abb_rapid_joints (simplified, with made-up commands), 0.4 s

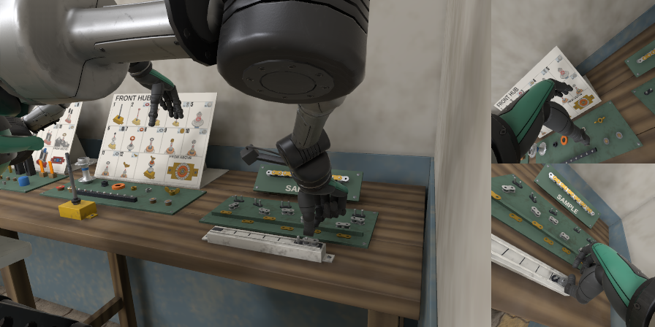R joints 43 95 -67 114 53 -31 45, 426 -420 41, 0 0 -100, 100 -3 0, 6, tips 18 31 106, 18 62 108, 7 43 69, -10 42 60, -22 40 55. L joints 58 3 -34 88 12 -100 34, 589 25 223, 0 0 -100, -100 0 0, 96, tips 15 12 123, 21 -106 124, 4 -106 125, -13 -107 122, -28 -104 102. Torso joints 285. Base. Camera -210 -598 370, 86 43 -28, 43 -90 -6
T_ROB_R: MoveAbsJ [42.6,95.1,-66.6,114.5,52.6,-31.0,44.7], v10, fine, tool0;
T_ROB_R: g_MoveTo 5.9;
T_ROB_R: Set_thumb [18.0,31.4,106.1];
T_ROB_R: Set_index [18.2,61.7,107.7];
T_ROB_R: Set_middle [6.7,43.0,69.4];
T_ROB_R: Set_ring [-9.9,41.7,60.1];
T_ROB_R: Set_little [-21.7,40.0,54.6];
T_ROB_L: MoveAbsJ [58.1,3.0,-34.1,88.2,11.7,-100.1,34.5], v10, fine, tool0;
T_ROB_L: g_MoveTo 96.0;
T_ROB_L: Set_thumb [15.0,12.0,123.1];
T_ROB_L: Set_index [21.1,-105.7,124.2];
T_ROB_L: Set_middle [3.9,-106.2,125.3];
T_ROB_L: Set_ring [-12.6,-106.9,121.5];
T_ROB_L: Set_little [-28.1,-104.4,102.2];
Set_torso [284.9];
Set_base [0.0,0.0,0.0];

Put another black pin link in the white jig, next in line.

T_ROB_R: MoveAbsJ [48.0,79.4,-62.1,97.6,63.7,-38.2,25.2], v200, fine, tool0;
T_ROB_R: Set_thumb [17.9,31.4,106.1];
T_ROB_R: Set_index [17.6,61.1,107.3];
T_ROB_R: Set_middle [6.7,43.1,73.1];
T_ROB_R: Set_ring [-9.9,40.8,64.8];
T_ROB_R: Set_little [-20.7,38.6,59.3];
Set_base [-0.1,0.0,0.0];
